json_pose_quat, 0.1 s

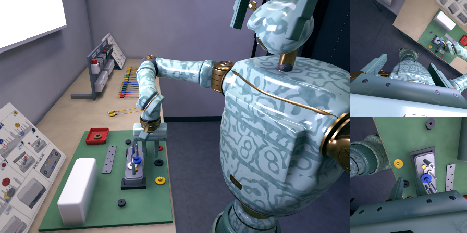R 380 -206 128, 1 0 -100, 94 -35 1, 29. L 298 108 594, 17 0 -98, 0 -100 0, 110. Base. Camera 594 389 631, -40 -78 -48, -90 44 4
{"right": {"position": [0.380, -0.206, 0.128], "rotation": [0.005, 0.821, 0.571, 0.004], "gripper": 0.029}, "left": {"position": [0.298, 0.108, 0.594], "rotation": [0.000, 0.996, 0.002, 0.087], "gripper": 0.110}, "base": [0.000, 0.000, 0.000]}

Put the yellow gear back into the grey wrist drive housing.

{"right": {"position": [0.364, -0.182, 0.087], "rotation": [0.002, 0.821, 0.571, 0.004]}, "left": {"position": [0.298, 0.107, 0.595]}}
